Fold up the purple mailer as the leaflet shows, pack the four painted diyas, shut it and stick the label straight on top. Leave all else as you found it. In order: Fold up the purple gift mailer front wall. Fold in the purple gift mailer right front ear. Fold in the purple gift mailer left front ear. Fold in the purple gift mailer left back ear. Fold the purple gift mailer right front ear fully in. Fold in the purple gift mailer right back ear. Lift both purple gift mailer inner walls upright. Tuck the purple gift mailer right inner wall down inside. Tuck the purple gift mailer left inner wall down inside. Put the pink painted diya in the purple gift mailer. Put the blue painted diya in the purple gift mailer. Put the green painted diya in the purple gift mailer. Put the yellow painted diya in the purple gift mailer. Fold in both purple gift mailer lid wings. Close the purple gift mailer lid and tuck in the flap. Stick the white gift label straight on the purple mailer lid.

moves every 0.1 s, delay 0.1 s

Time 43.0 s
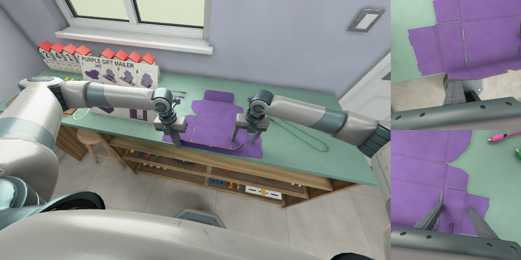C555 R558662348500600500599500484083e627584300 L479658339516598488596482480000e386577335 E511554

L535489530505498488500
L544494516502499489500
L543501500500499491500
L537506489500499493500
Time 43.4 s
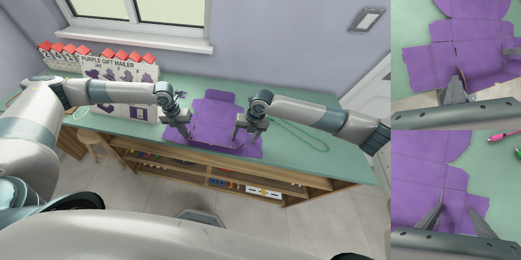C555 R558662348500600500599500483083e628583300 L490655348529596494594471481000e388577336 E511554

L528510481
L521511476500500498500
L512509482
L506504492
